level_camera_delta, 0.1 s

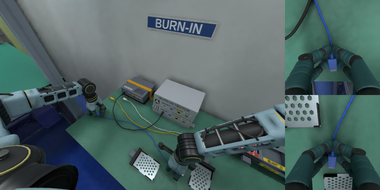R 138 560 130, -1 100 1, 56 0 83, 0, tips 19 -6 133, 19 7 133, -19 16 131, -19 -17 131. L -269 560 410, 2 100 -1, -56 0 -83, 0, tips 18 5 133, 19 -9 133, -19 -17 131, -19 18 131. Base. Camera 576, 0 69 72, 100 0 0

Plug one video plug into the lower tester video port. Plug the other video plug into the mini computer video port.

R501504501500500500501t500536471i500453454m500453461r500547463 L501504501500500500500t500474484i500535476m500533482r500467483 B500500500
